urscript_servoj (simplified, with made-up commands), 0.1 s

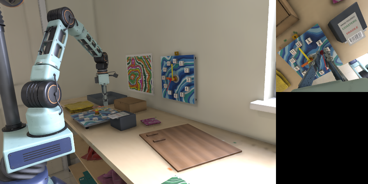R joints -44 26 -7 100 4 54 52, 418 299 128, 0 -1 -100, -29 -96 1, 14. Torso joints 307. Base. Camera -68 -820 404, 54 82 -18, 83 -56 -7
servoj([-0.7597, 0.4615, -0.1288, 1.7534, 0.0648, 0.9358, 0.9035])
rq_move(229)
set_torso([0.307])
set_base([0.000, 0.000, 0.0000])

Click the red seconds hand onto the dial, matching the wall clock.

servoj([-0.8664, 0.5154, -0.1430, 1.6745, 0.0810, 0.9584, 1.1505])
rq_move(255)
